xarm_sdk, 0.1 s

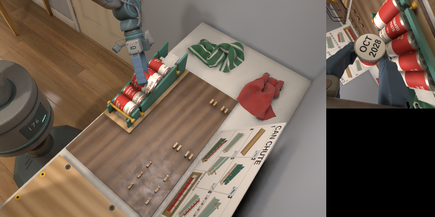R 574 233 172, 44 -46 -77, -16 80 -57, 53. Base. Camera 786 -282 885, -13 50 -86, 94 33 5
arm.set_servo_cartesian([573.7, 233.0, 171.6, -143.3, 16.2, -157.1])
arm.set_gripper_position(499)
base.move(0.0, 0.0, 0.0)

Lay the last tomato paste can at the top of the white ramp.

arm.set_servo_cartesian([591.4, 300.2, 184.3, -153.1, 32.5, -167.8])
arm.set_gripper_position(408)
